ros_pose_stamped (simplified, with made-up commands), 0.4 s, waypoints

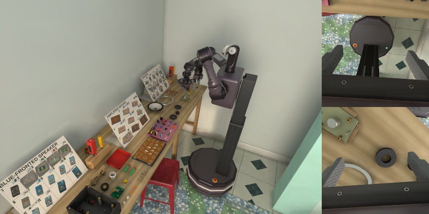R 448 -139 954, 0 1 -100, -67 74 0, 110. L 307 -21 1130, 0 0 -100, 0 -100 0, 110. Base. Camera -123 1525 1964, 37 -74 -57, -88 -47 3
right_pose: {position: {x: 0.4483, y: -0.1391, z: 0.9542}, orientation: {x: -0.359, y: 0.933, z: 0.003, w: 0.001}}
right_gripper: {position: 0.1100}
left_pose: {position: {x: 0.3066, y: -0.0212, z: 1.1300}, orientation: {x: -1.000, y: 0.000, z: 0.001, w: 0.002}}
left_gripper: {position: 0.1100}
base: {forward: 0.0000, left: 0.0000, turn_left: 0.000}

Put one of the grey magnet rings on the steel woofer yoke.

right_pose: {position: {x: 0.4688, y: -0.0956, z: 0.9204}, orientation: {x: -0.473, y: 0.881, z: 0.001, w: -0.001}}
right_gripper: {position: 0.0900}
left_pose: {position: {x: 0.3078, y: -0.0197, z: 1.1297}, orientation: {x: -1.000, y: 0.000, z: 0.001, w: 0.001}}
base: {forward: 0.0000, left: -0.0001, turn_left: 0.000}
